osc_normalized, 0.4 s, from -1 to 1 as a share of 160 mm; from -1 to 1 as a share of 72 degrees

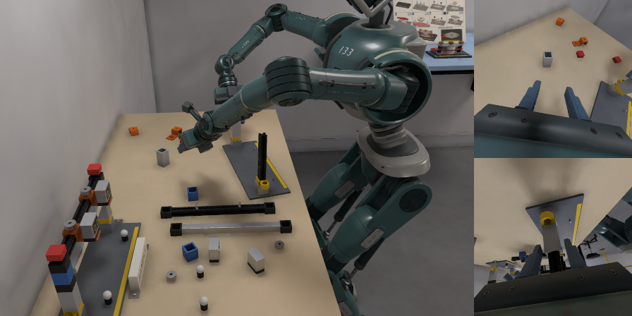R 407 -181 104, -13 64 -75, -98 -21 0, 44. L 558 21 121, 40 -62 -67, -84 -54 0, 48. Base. Camera 477 1141 734, -5 -86 -51, -100 6 -1

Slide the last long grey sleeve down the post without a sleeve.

[0.002, -0.007, 0.005, 0.000, 0.000, 0.000, 0.20, 0.229, -0.268, -0.088, 0.009, -0.002, 0.175, 0.13, 0.000, 0.000, 0.000]
